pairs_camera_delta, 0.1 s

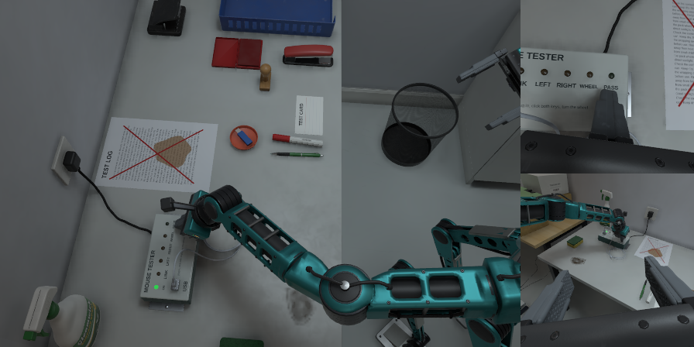R 409 -137 877, -87 48 11, -46 -88 15, 94. L -182 119 1092, -52 29 80, 20 -88 44, 0. Camera 1096, 1 -45 -89

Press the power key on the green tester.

R: position x=+0 y=+0 z=+0 | L: position x=+0 y=+1 z=+3
